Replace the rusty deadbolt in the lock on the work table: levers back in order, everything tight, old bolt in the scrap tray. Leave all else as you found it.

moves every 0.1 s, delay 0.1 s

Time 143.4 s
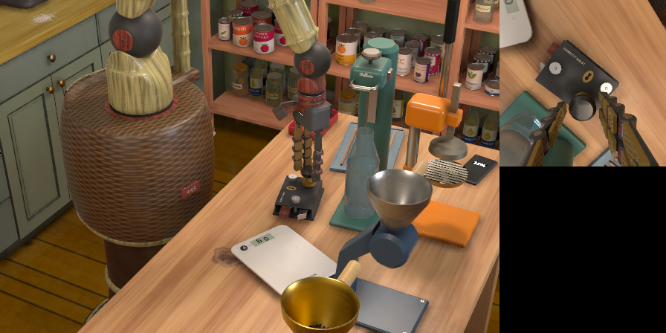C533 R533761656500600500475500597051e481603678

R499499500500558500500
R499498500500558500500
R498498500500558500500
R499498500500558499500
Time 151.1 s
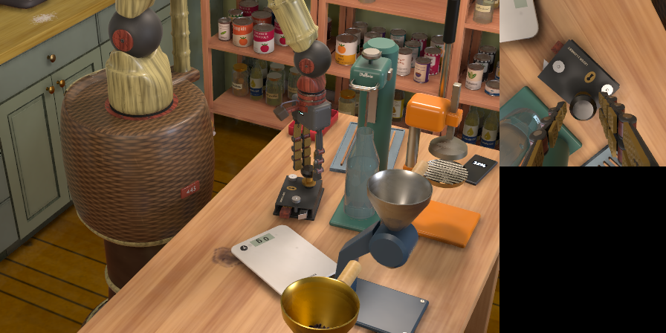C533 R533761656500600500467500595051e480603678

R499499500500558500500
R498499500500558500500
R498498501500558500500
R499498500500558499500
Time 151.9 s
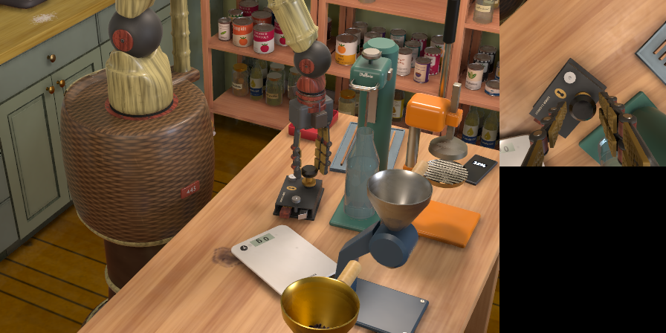C533 R533761656500600500597500526051e480604678

R499498500500558500500
R499498500500558500500
R499498501500558499500
R499499500500558499500
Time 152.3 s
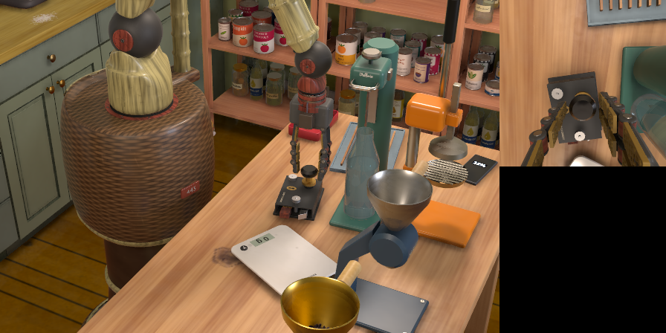C533 R533761656500600500585500447051e480604678

R498499500500558500500
R498499500500548500500
R499499500500527500500
hold
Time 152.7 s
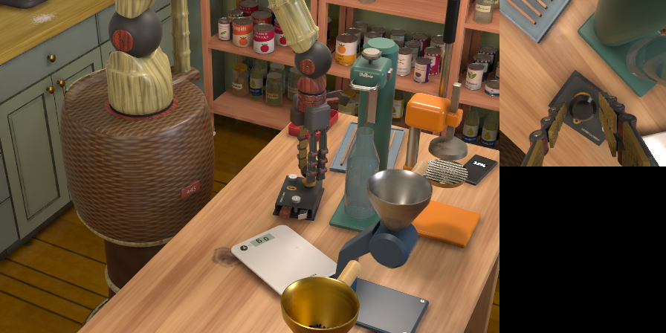C533 R533761656499600500537500407051e480604678

R499498500
R498498500500499499485
hold
hold
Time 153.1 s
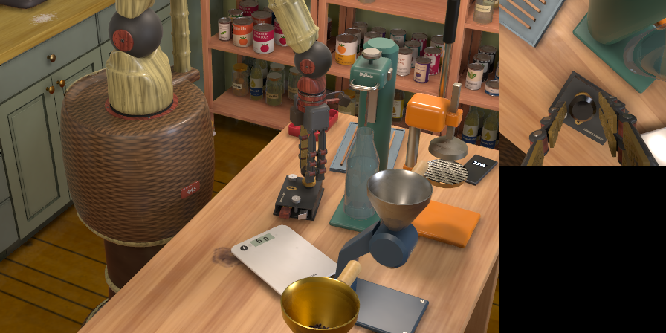C533 R533761656500600500536500407051e480604678

hold
hold
hold
hold
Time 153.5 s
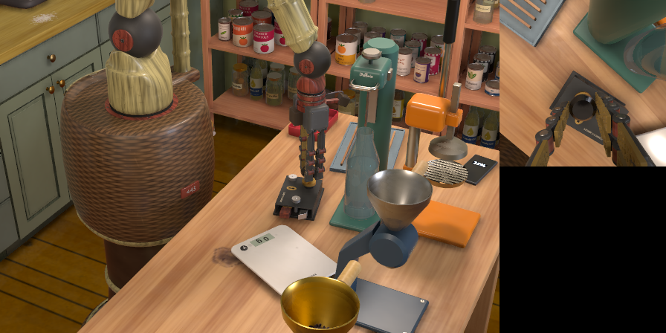C533 R533761656500600500536500407040e480604678

hold
R499498500500490500500
R499498500500469500500
R499498500500451500500
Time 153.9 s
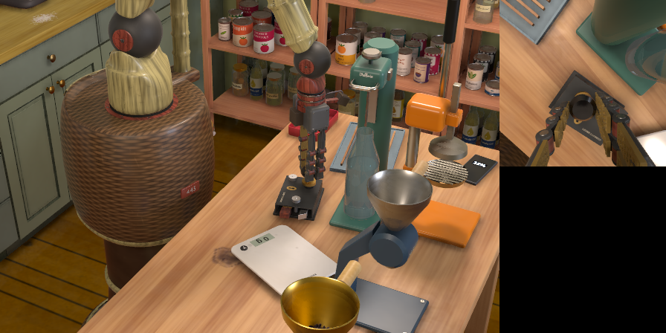C533 R533761656500600500553500415040e480604678

R499498501500443500500
R499498501499442500500
R499498501499441500500
R499498500499441500500
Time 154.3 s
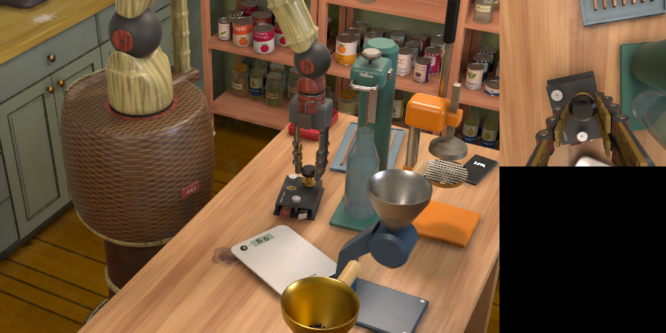C533 R533761656500600500598500480040e480604678

R499498500500442500500
R498498500500442500500
R498498500500442500500
R498498500499442501500
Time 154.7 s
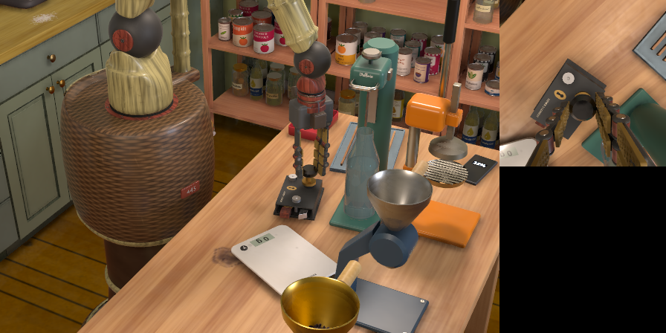C533 R533761656500600500582499558040e480604678

R498498500499442500500
R498498500499442500500
R498498500499442501500
R498498500499441501500
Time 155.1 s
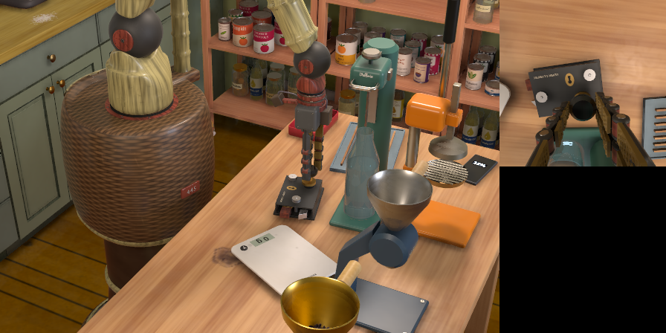C533 R533761656501600501514499599040e480604678

R498498500499441500500
R498498500499442500500
R498498499499442500500
R498498499498442500500
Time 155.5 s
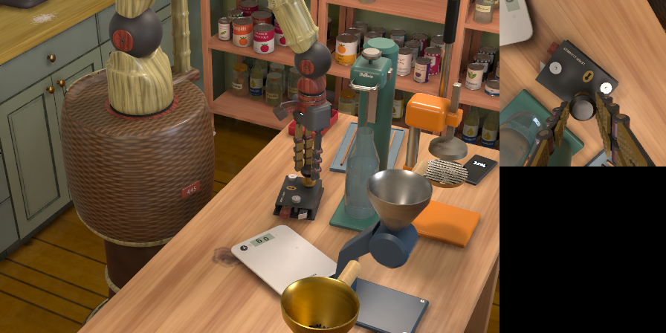C533 R533761656500600501437499578040e480604678

R499498499499442500500
R499497500499442499500
R499497500499442499500
R499496500499442499500
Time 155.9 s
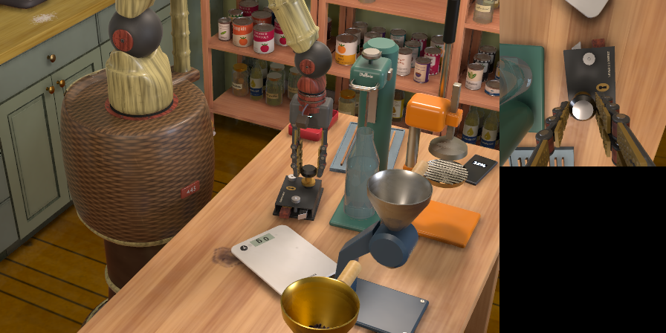C533 R533761656499600500400499507040e480604678

R499496499499442499500
R500495499500452499500
R500495500500473500500
hold
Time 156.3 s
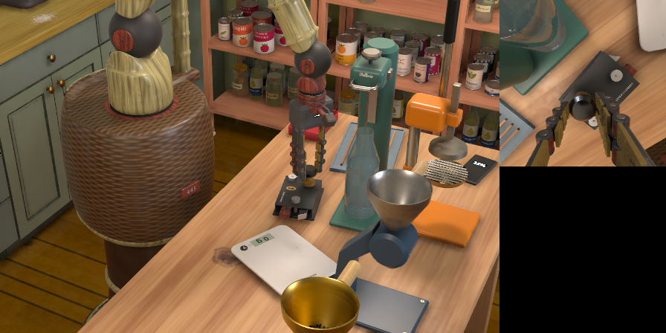C533 R533761656499600500416499446040e480604678

R499495500
hold
R498498500500500500500
hold
hold
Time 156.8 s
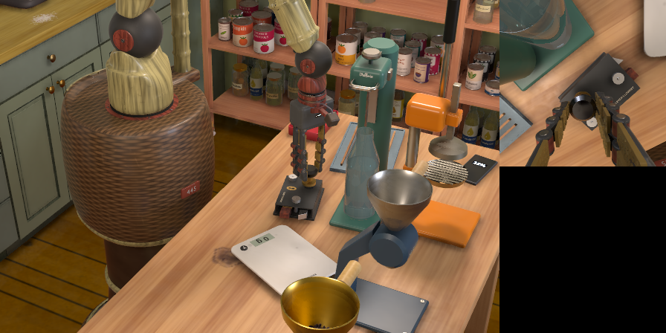C533 R533761656499600500416500445040e480604678

hold
R498498500500500500511
hold
hold
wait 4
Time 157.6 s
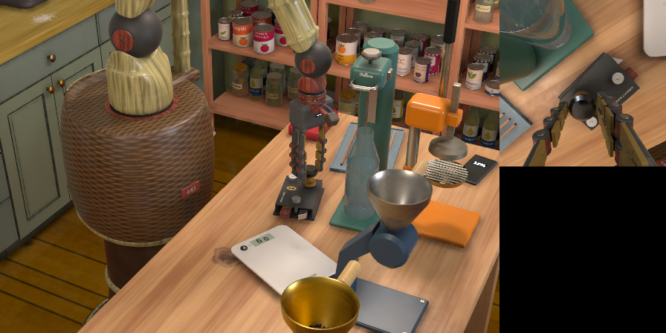C533 R533761656499600500416500445051e480604678

hold
R499498500500507499500
R499497500500527499500
R499496500500547499500
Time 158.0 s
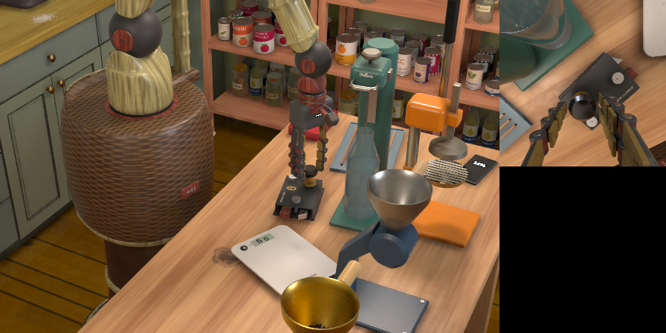C533 R533761656500600500413500451051e480604678

R499497500500557500500
R499498500500558500500
R498499500501558500500
R498499500501558499500
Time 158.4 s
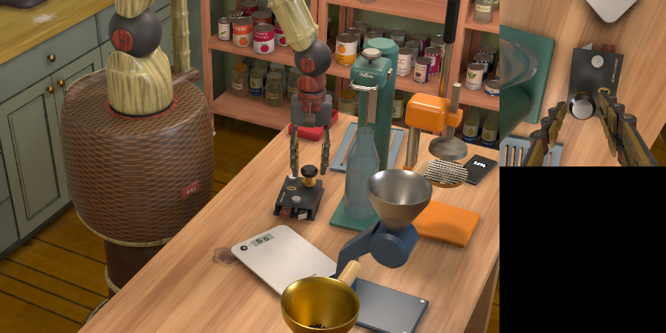C533 R533760656500600500404500527051e479603678

R498499500500558500500
R499499500500558500500
R499499500500558500500
R499499500500558499500
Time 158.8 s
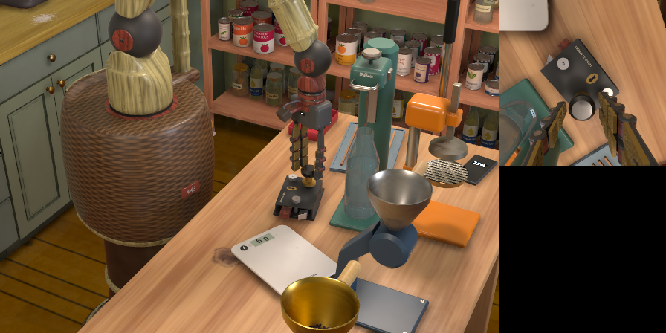C533 R533760656500600500454500589051e480604678

R498498500500558500500
R498498500501558500500
R499499500501558499500
R499499500500558499500
